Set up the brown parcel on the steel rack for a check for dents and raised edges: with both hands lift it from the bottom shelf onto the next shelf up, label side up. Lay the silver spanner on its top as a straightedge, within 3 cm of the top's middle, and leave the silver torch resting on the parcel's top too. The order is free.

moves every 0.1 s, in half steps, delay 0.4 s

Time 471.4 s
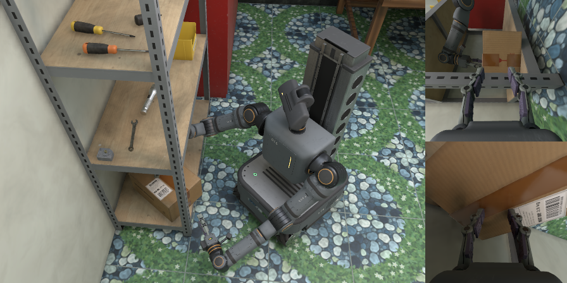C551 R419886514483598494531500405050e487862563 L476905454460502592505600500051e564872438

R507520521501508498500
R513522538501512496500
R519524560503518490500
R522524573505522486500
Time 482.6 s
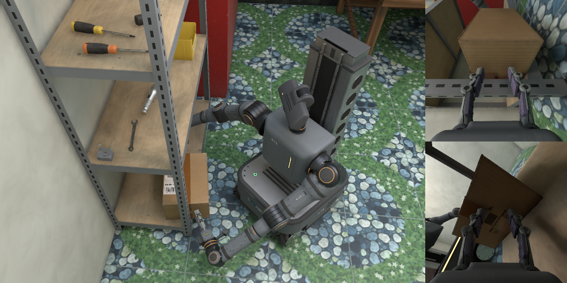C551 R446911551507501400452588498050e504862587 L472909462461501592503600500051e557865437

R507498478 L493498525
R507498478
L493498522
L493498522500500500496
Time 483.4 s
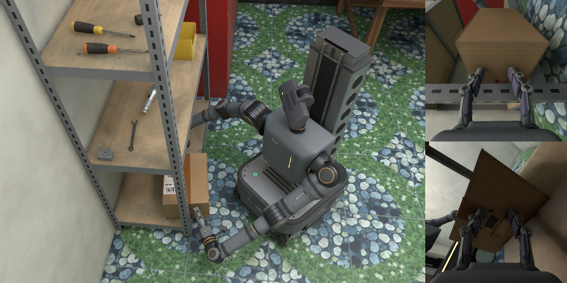C551 R448910547505502400452588499053e508860592 L471909465461501592503600500054e558867439

R506498479 L493498522
hold
R507498478 L492498524
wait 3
R506496479 L493496522e494492508
R506488479e499496494 L493488522e494484508
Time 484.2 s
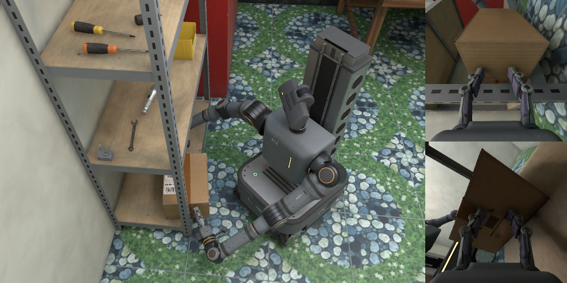C551 R448910547505502400452588499053e508860592 L471908465462501592503600500054e557866439

R506476479e501482496 L493476522e494472508
R507458478e501468496 L493458522e494462511
R509442479e501456498 L494442524e499456514
R508430481e502446501 L494430524e507460523
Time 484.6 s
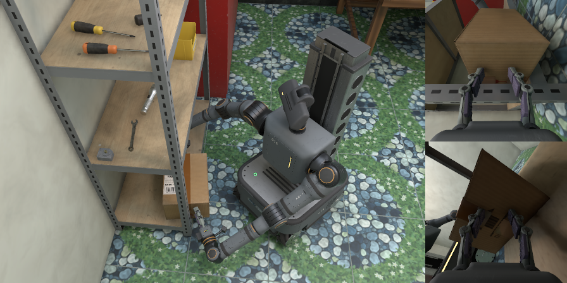C551 R448910547505502400452588499053e508860592 L471908465462501592503600500054e557866439

R508426481e502442504 L495426526e510462526
R508430481e500446500 L496430525e504456521
R509432479e500448497 L494432524e501450516
R509436479e501452496 L494434524e497448513
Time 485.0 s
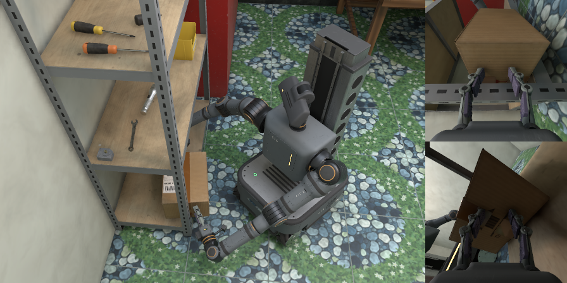C551 R448906547505503400452588501053e508854592 L470904465462503592504600499054e557860439

R509438479e501454493 L494438524e495444509
R508440481e499456492 L496440525e494442508
R508438481e499456492 L494440524e494442508
R509438479e501454493 L494438524e495444509
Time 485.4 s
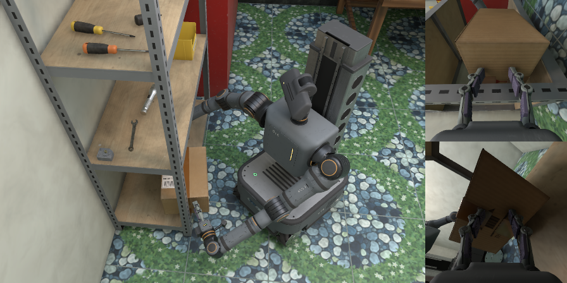C551 R448895547505503400452588501053e509843593 L470893465462503592504600498054e559853441

R509436479e501452496 L494436524e497446513
R509438479e501454493 L494436524e496446512
R508438481e501454493 L496438525e496446512
R508440481e499456492 L496440525e494442508
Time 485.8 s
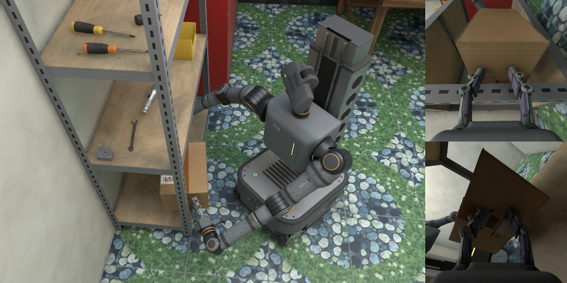C551 R447886547505503400452588501053e509834593 L470884465462503592504600498054e558844440

R509438479e501454493 L496438525e495442509
R509438479e499456492 L494438524e492438507
R509444479e498460486 L494444524e487432500
R509456479e499472482 L494456524e481430495
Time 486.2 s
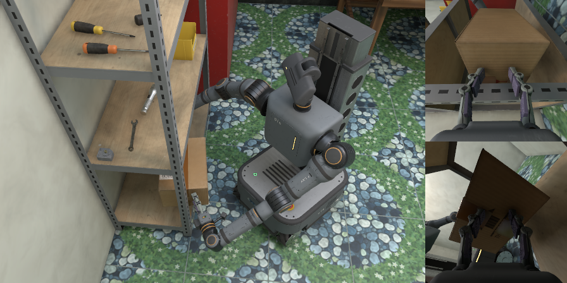C551 R447876547505503400452588501053e509824594 L470874465462503592504600498054e559835441

R509470479e498486483 L494470524e484452498
Le489476504
L494488524
hold
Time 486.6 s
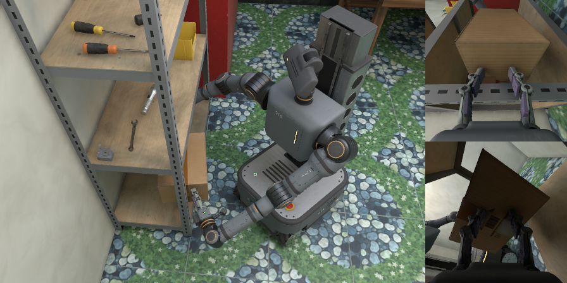C551 R447867547505503400452588501053e508815593 L470866465462503592504600498054e558825440

hold
hold
hold
R513494480 L499494524
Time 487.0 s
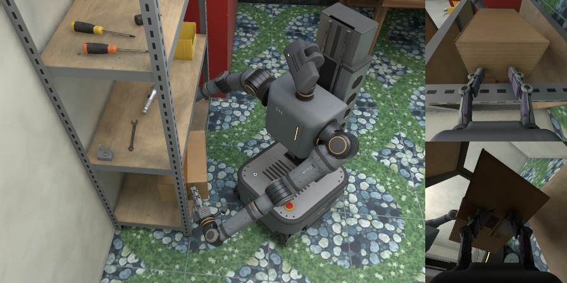C551 R448865547505503400452588501053e508813592 L470863465462503592504600498054e557819439

R519498482 L505498526505502504500
R531506486 L515506529505504504500
R543512488 L525514532504508501500
R555522492 L539522535504510501500
R561526494497494500500 L546528538504512501500
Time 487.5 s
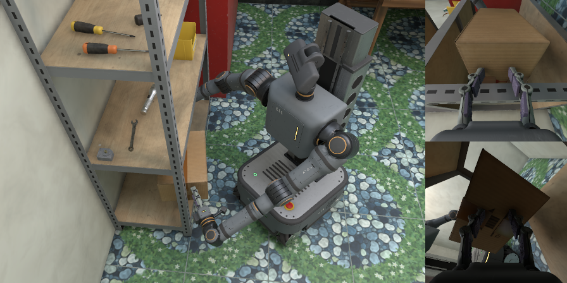C551 R448865547505503400452588501053e508813592 L470863465462503592504600498054e557819439

R563532494 L552532541504512501500
R562534495497492500500 L552532541503512502500
R561536494496490502500 L554536542503512502500
R559536493496488502500 L555538543506510502500
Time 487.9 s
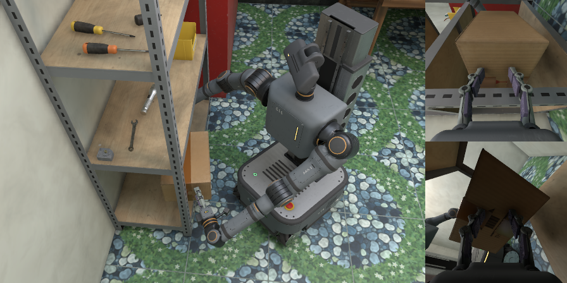C551 R454868548505503400452588501053e512813594 L476867467466503594504600499054e558821439

R555538492497486500500 L558538543506510502500
R551538489497484500500 L559538541504510501500
R545540484497482500500 L559538538504508501500
R538538477497480500500 L558536533504506501500
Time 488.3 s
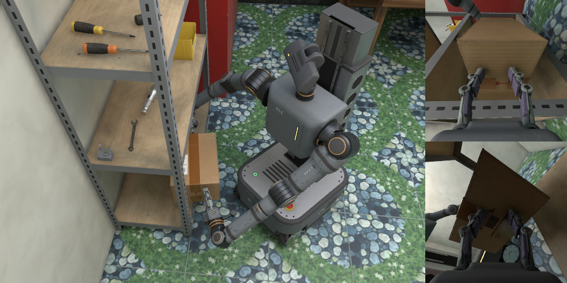C551 R462874551506504400452588500053e515815593 L484873469473503596504600498054e561823440

R529532459497478500500 L555532520504504501500
R518524441497476500500 L551524507
R511512425497476500500 L540512491
R508500418496474499500 L536500477
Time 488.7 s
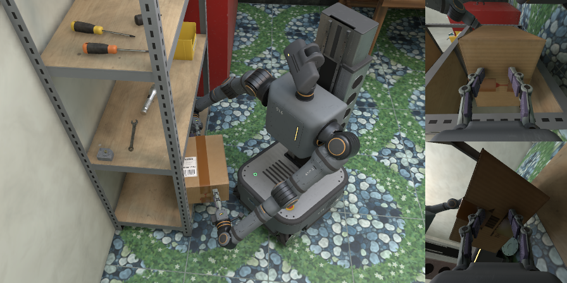C551 R469882553511504401452588498053e515821588 L495880472479502598504600499054e564826441

R506486414494476498500 L526486470503496502500
R505476412494480498500 L520476465503494502500
R505468412494484498500 L516468467503490502500
R507464417494486498500 L516464467503488502500
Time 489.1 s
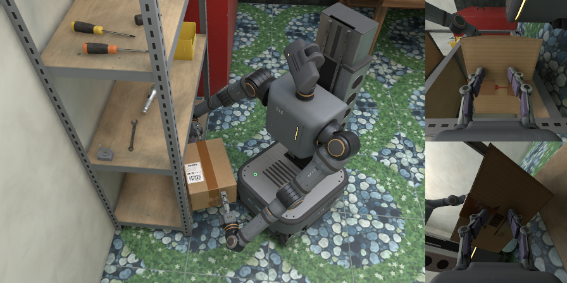C551 R471887547520505402451587494052e510825579 L504885471480501598504600500053e570831442

R511458417494486498500 L517460468503486502500
R517456419494486498500 L520458468503486502500
R521452420494488498500 L523454467503486502500
R526450421494488498500 L524452466503484502500
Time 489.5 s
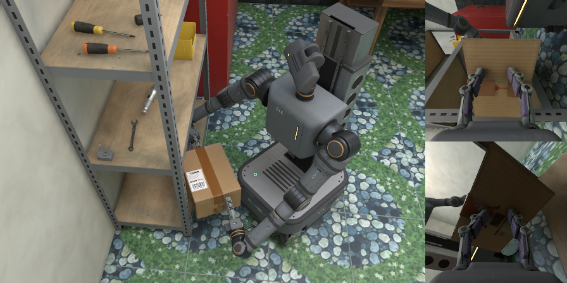C551 R470885536529505404452587490051e511826579 L509883463477501597504600500054e578835442

R530450422494488498500 L527450465503484502500
R535448423 L530450465503482502500
R540448422493490499500 L534450463502482504500
R546446422493490499500 L536450460502482504500
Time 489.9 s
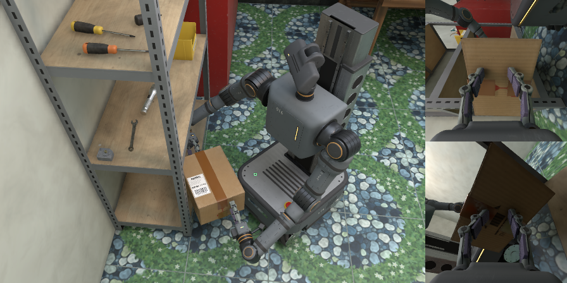C551 R470879525534505406453588488052e514825582 L513877454469501595504600500054e589840444

R550446422 L539450457502482504500
R554448421494492498500 L541452454503480502500
R561450418 L545454449503480502500
R569452414 L549458444502482501500
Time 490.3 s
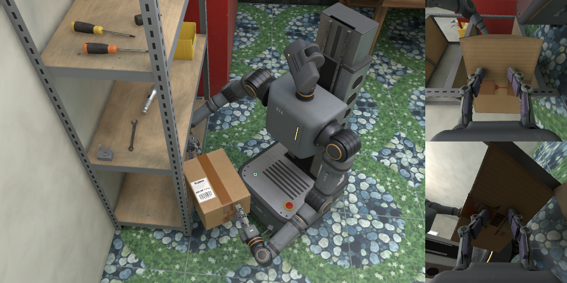C551 R474872515537505407454588486052e516823587 L520870446460502591504600500054e601842443

R579458412494496498500 L552462437
R587462411493498499500 L556468432502490501500
R594468411493500499500 L557474427
R596472415493502499500 L555480429500496500500
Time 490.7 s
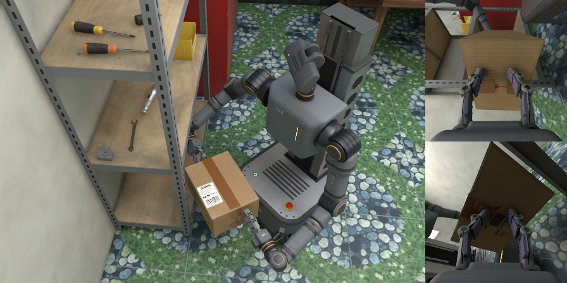C551 R480865504539505408454588485052e520821590 L529863436451501587504600501054e615842439

R593476423493504499500 L550484435
R583478433493502499500 L543488448499500502500
R567480446493500499500 L530490465
R549482460493498499500 L518492481
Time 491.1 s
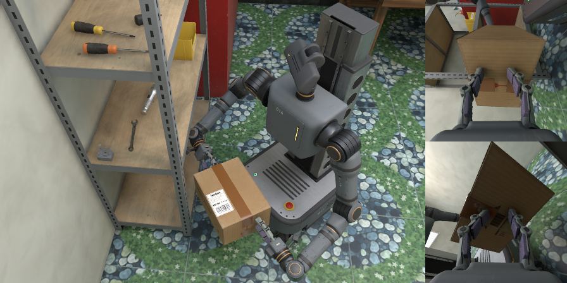C551 R493861491538505407454588486052e527823591 L540858422447500585503600501054e626837429

R531486473 L504492495
L495494506500498500500
hold
R511490486
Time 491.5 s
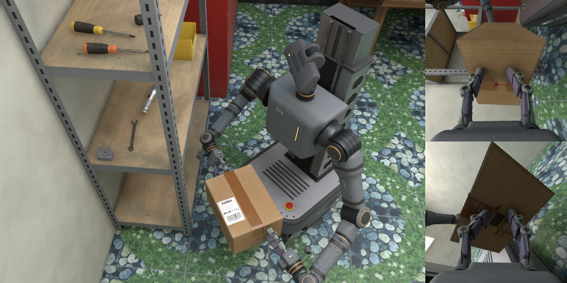C551 R505859481533505406453588488052e539826589 L549856411447501585503600501054e630832421

hold
hold
R511490486 L486496517
R512490484 L485496519
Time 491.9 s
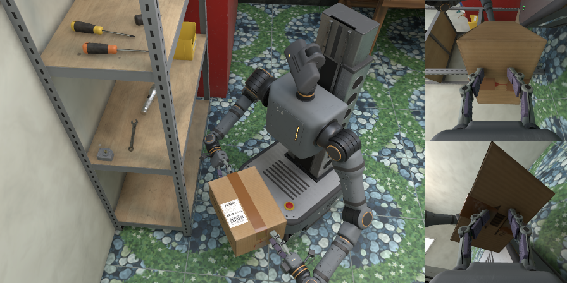C551 R508858479533504406453588488052e542827588 L551856408448501585503600501054e630831420

R514490483 L484496521
R515488481 L484496521
R515488481
R515488481493494499500 L484498521
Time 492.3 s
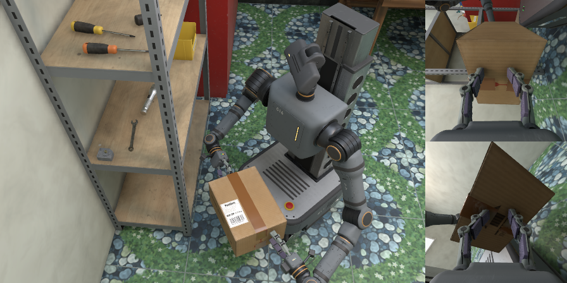C551 R508858479533505406453588488052e542827588 L551856408448501585503600501054e630831420

R514488483493494499504
hold
hold
hold
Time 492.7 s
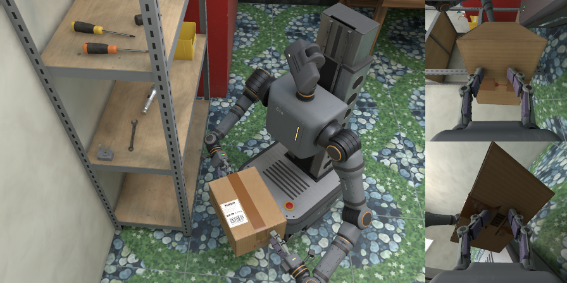C551 R508858479532505405453588489053e542827588 L551856408448501585503600501056e630831420

hold
hold
R514484483 L485494519
R514474483e514508473 L485484519e503492512
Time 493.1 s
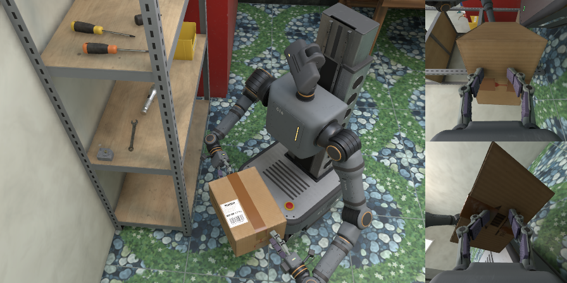C551 R508859479532506405453588490054e542827588 L551856408448501585503600501056e630831420

R514458483e512492471 L485468519e503476512
R512442484e514476473 L486452522e503462512
R512428484e510466477 L486438522e507452511
R512422484e509462479 L485434519e510450510
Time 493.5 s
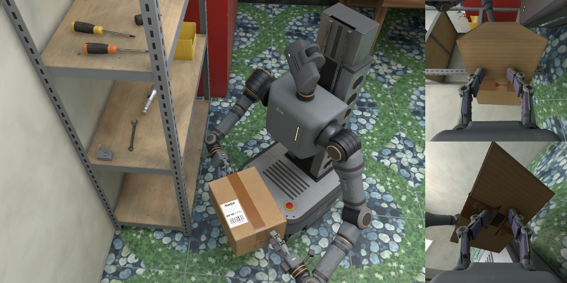C551 R508858479532506405453588490054e542827588 L551856408448501585503600501056e630831420

R512426484e510464477 L485436519e507450511
R512432484e514468473 L485442519e503452512
R512432484e514468473 L485442519e503452512
R512434484e514468473 L485444519e501452511
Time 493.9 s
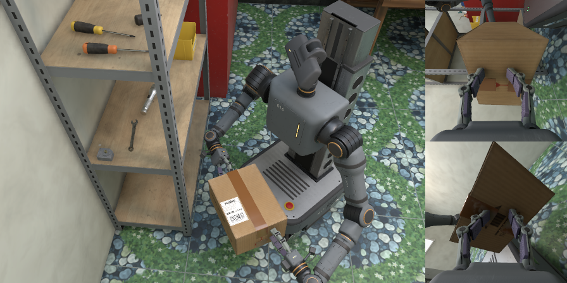C551 R508852479532506405453588490054e542821589 L551849409448501585503600501056e630825420

R512434484e517468472 L485446519e501454511
R512434484e515468474 L485446519e501454511
R512436484e517470472 L485446519e501454511
R512436484e517468472 L486446517e501454511
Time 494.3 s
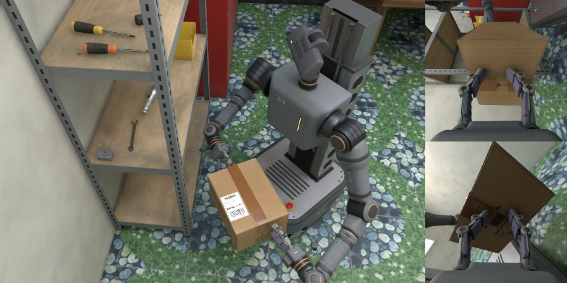C551 R508842479532506405453588490054e542811589 L551839409448501585503600501055e631815419

R514442485e519470469 L488452519e497454513
R512452484e520478465 L488464519e495462514
hold
L485490519
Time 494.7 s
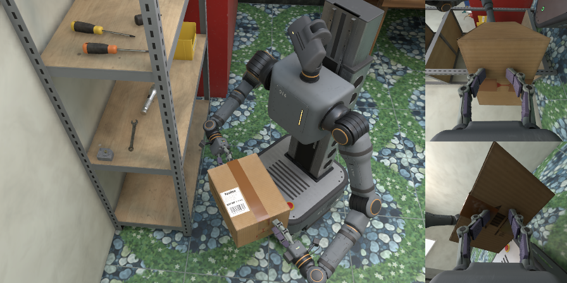C551 R508833479532506406453588490053e541802589 L551830409448501585503600501055e631806419

hold
hold
hold
L486496517500498503490
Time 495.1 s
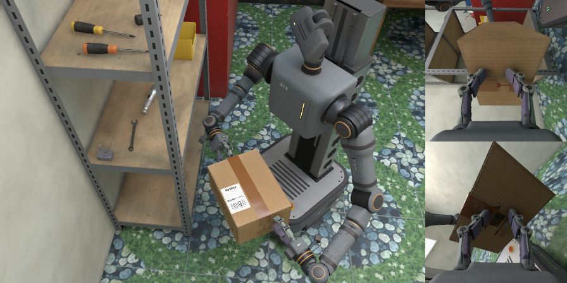C551 R508826479533506406453587489053e542795588 L551823409448501585504600501054e630799420

hold
hold
L488496519500496500490
R511488486 L489496517500496500490
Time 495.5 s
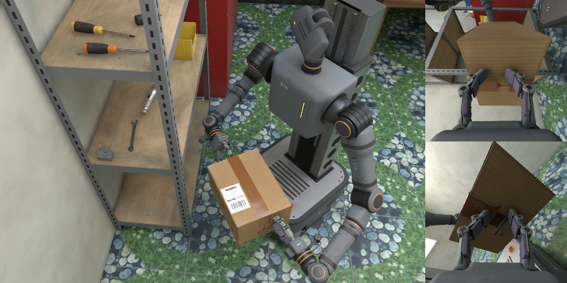C551 R508826478533506406453588489053e542795588 L551823409448501585504600501054e630799420

L489498517500498500481
hold
R510488487492498497504
hold
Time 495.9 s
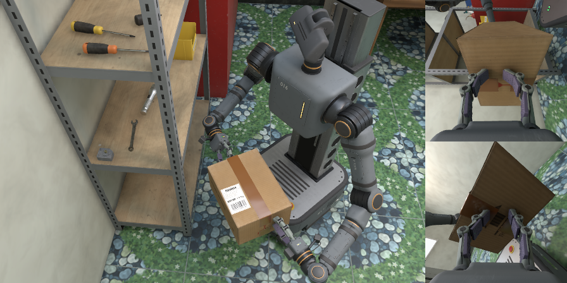C551 R508826478533506406453588489053e542795588 L550823409448501585503600501048e630799420

hold
hold
hold
hold
